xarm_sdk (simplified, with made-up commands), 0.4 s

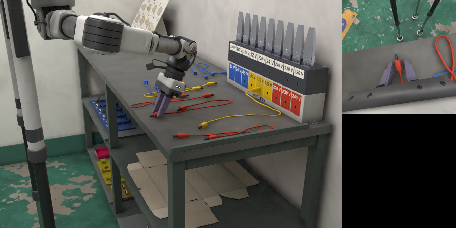R 506 -191 15, -42 1 -91, 2 100 0, 28. Base. Camera 22 -1338 489, 39 85 -36, 91 -42 -1
arm.set_servo_cartesian([505.9, -190.5, 15.1, -179.9, -25.0, 178.8])
arm.set_gripper_position(218)
base.move(0.0, 0.0, 0.0)

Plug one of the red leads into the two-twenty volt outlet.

arm.set_servo_cartesian([505.8, -190.5, 12.1, -179.6, -24.8, 178.6])
arm.set_gripper_position(2)
base.move(0.2, 0.0, 0.0)
